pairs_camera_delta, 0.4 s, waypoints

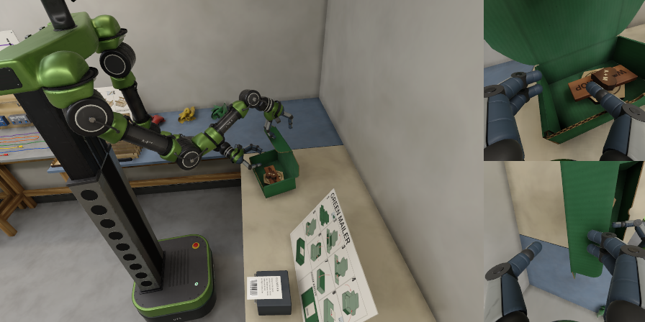R 182 -140 1265, 39 66 64, -89 45 8, 69, tips 0 -44 144, 12 43 145, -12 43 145. L 93 -17 1422, 99 9 7, -4 85 -52, 65, tips 0 41 140, 12 -40 141, -12 -40 142. Base. Camera 992, -10 -77 -63

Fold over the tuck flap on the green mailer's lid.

R: position x=+0 y=+0 z=+0 grip=-1 thumb thumb_x=+0 thumb_y=+0 thumb_z=+0 index index_x=+0 index_y=+0 index_z=+0 middle middle_x=+0 middle_y=+0 middle_z=+0 | L: position x=+1 y=-1 z=+0 rotation rx=+1.1 ry=+0.2 rz=-0.2 grip=+1 thumb thumb_x=+0 thumb_y=+2 thumb_z=+0 index index_x=+0 index_y=+1 index_z=+0 middle middle_x=+0 middle_y=+0 middle_z=+0 | base forward=+0 left=+0 turn_left=+0.0
